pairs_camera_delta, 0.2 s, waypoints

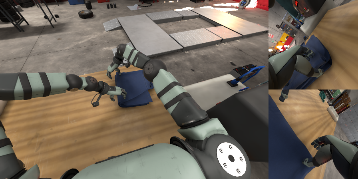R -141 -98 685, 9 55 83, -94 33 -12, 53, tips 13 6 104, 17 71 105, 3 72 105, -10 72 103. L -95 57 575, 8 55 83, -96 25 -7, 52, tips 13 -7 104, 18 -72 105, 4 -72 105, -11 -72 102. Base. Head -15 55. Camera 1372, 0 -57 -82

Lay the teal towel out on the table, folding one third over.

R: position x=-3 y=-6 z=-10 rotation rx=-0.6 ry=-0.6 rz=+1.9 grip=+1 thumb thumb_x=+0 thumb_y=+0 thumb_z=+0 index index_x=+0 index_y=+0 index_z=+0 middle middle_x=+0 middle_y=+1 middle_z=+0 ring ring_x=+0 ring_y=-1 ring_z=+0 | L: position x=-3 y=-5 z=-9 rotation rx=+0.0 ry=-1.5 rz=-0.2 grip=+1 thumb thumb_x=+0 thumb_y=+0 thumb_z=+0 index index_x=+0 index_y=-1 index_z=+0 middle middle_x=-1 middle_y=+0 middle_z=+0 ring ring_x=+0 ring_y=+0 ring_z=+0 | base forward=+0 left=+0 turn_left=+0.0 | head pan=+0.1 tilt=+0.0
